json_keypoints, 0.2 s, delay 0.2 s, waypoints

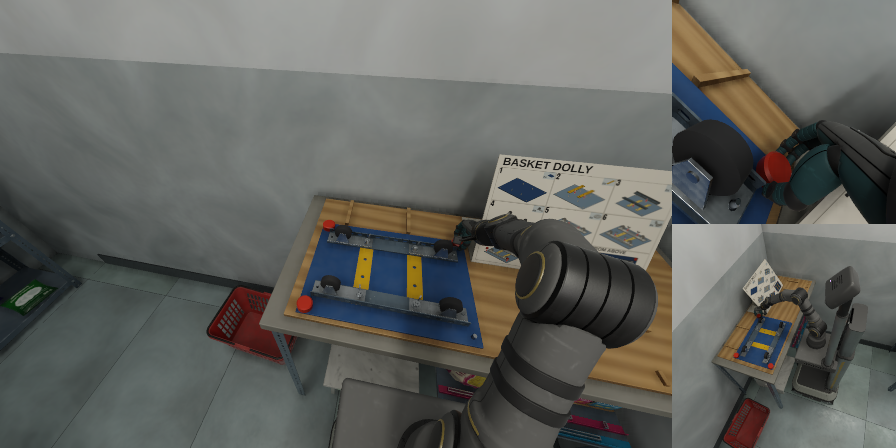R 583 -93 916, 9 4 -100, 100 0 9, 30, tips 12 19 104, 20 62 105, 4 61 105. Base. Head 11 45. Camera 20 174 1496, 69 14 -71, 19 -98 0
{"arm": {"points": [572.4, -97.4, 1035.8, 558.5, -93.1, 914.1, 608.3, -93.2, 918.6], "thumb": [11.6, 19.1, 103.8], "index": [20.2, 62.3, 105.0], "middle": [4.0, 61.1, 104.6]}, "base": [0.0, 0.0, 0.000], "head": [0.194, 0.786]}

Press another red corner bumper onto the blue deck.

{"arm": {"points": [571.9, -98.1, 1025.5, 567.1, -93.3, 904.6, 599.1, -93.5, 907.6], "thumb": [20.1, 66.1, 74.9], "index": [17.0, 33.6, 94.1], "middle": [3.9, 36.9, 92.6]}, "base": [0.0, 0.6, -0.001]}
